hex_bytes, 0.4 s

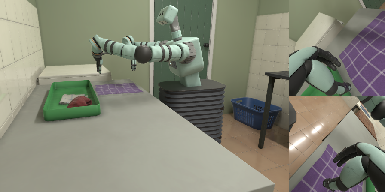R -77 219 1457, 0 100 -1, 27 -1 -96, 40, tips 12 14 105, 18 66 106, 4 66 106. L -279 217 1316, 0 100 0, 27 0 -96, 40, tips 13 -13 104, 18 -65 105, 3 -66 105. Base. Camera 346, 0 28 96, 100 0 0

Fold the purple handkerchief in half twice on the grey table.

7F382D80380F8048008268008008008008008008008008007F382C80A80D80380082780080080080080080080080080080280A801
